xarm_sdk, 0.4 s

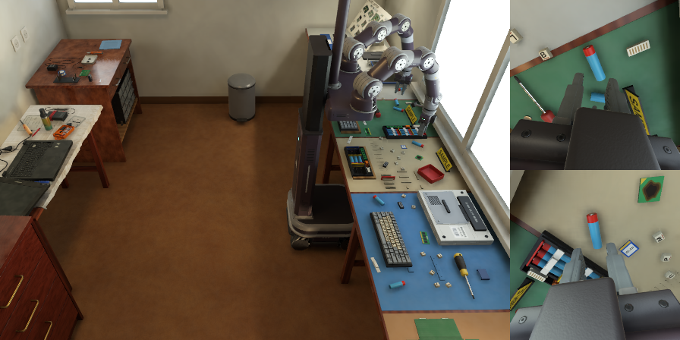R 460 -47 96, 0 0 -100, -63 -77 0, 31. L 461 387 87, -1 0 -100, 83 -56 0, 31. Base. Camera -488 -1869 1435, 2 75 -66, 100 -2 0
right.set_servo_cartesian([459.9, -47.3, 96.4, -179.8, -0.1, -39.3])
right.set_gripper_position(278)
left.set_servo_cartesian([460.6, 386.7, 87.3, -179.8, 0.4, 55.7])
left.set_gripper_position(280)
base.move(0.0, 0.0, 0.0)

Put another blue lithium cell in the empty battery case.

right.set_servo_cartesian([459.5, -47.6, 96.6, -179.8, -0.1, -39.3])
left.set_servo_cartesian([460.0, 387.1, 72.9, -179.5, 0.2, 86.3])
left.set_gripper_position(275)
base.move(-0.2, -0.1, 0.0)
